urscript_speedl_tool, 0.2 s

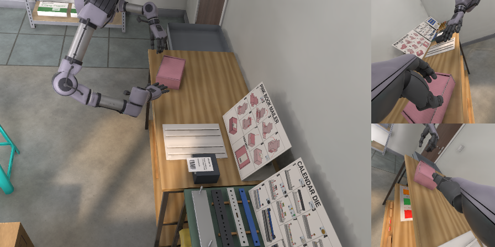R -19 1126 1164, 12 97 23, 43 -26 87, 28, tips 56 104 74, 30 143 97, 5 150 106, -20 145 98, -44 122 86. L -24 1066 1529, 0 97 -22, -60 18 78, 42, tips 15 -19 124, 23 -75 126, 5 -75 125, -11 -40 66, -27 -38 60. Base. Camera 2039, 10 73 67, 99 -14 0

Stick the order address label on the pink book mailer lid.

speedl(in_tool([0.000, 0.000, 0.000, 0.00, 0.00, 0.00]), a=5) # right
rq_move(181) # right
set_thumb([0.000, 0.000, 0.000]) # right
set_index([0.000, 0.000, 0.000]) # right
set_middle([0.000, 0.000, 0.000]) # right
set_ring([0.000, 0.000, 0.000]) # right
set_little([0.000, 0.000, 0.000]) # right
speedl(in_tool([0.000, 0.000, 0.000, 0.00, 0.00, 0.00]), a=5) # left
rq_move(143) # left
set_thumb([0.000, 0.000, 0.000]) # left
set_index([0.000, 0.000, 0.000]) # left
set_middle([0.000, 0.000, 0.000]) # left
set_ring([0.000, 0.000, 0.000]) # left
set_little([0.000, 0.000, 0.000]) # left
set_base([0.060, -0.228, 0.33])
